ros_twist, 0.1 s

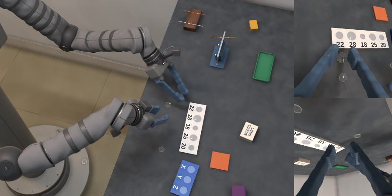R 654 157 885, 26 56 -79, -90 44 1, 30. L 689 271 862, 69 -18 -70, -3 -98 21, 21. Camera 965 -454 2169, -25 44 -86, 91 42 -5

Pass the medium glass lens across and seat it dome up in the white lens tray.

right_twist: {linear: {x: 0.000, y: 0.003, z: -0.007}, angular: {x: -0.18, y: 0.04, z: -0.02}}
right_gripper: {position: 0.030}
left_twist: {linear: {x: 0.015, y: -0.002, z: -0.013}, angular: {x: 0.54, y: -0.04, z: 0.04}}
left_gripper: {position: 0.018}
